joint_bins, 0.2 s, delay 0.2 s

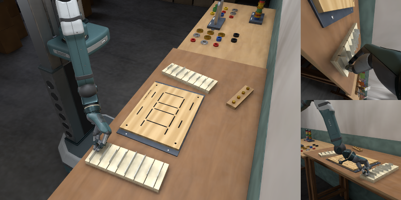R joints 40 50 115 -39 -51, 497 -392 38, 3 -64 -77, 100 -3 6, 0, tips 15 41 124, 17 53 126, 6 44 71. Torso joints 708. Base. Camera 949 -751 769, -37 65 -66, 87 50 0

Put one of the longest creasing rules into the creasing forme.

128 117 132 135 128 0 128 128 128 128 128 128 128 128 126 128 128 128 128
